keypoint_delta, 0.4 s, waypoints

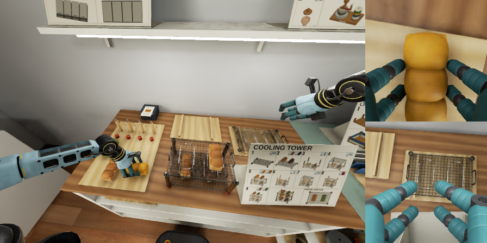R 433 326 383, 2 85 53, 100 -1 -3, 20, tips 18 -18 131, 19 18 131, -19 18 131, -19 -18 131. L -241 613 285, 27 96 2, 5 0 -100, 48, tips 19 32 131, 19 -32 131, -19 -32 131, -19 32 131. Base. Head 6 44. Camera 1515, 0 70 72, 100 0 0

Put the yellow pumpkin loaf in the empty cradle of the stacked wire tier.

R500500500496500499505500499t500500500i500500500m500500500r500500500 L503401500498500516500500483t500497499i500505499m500504499r500496499 B500500500 E500500
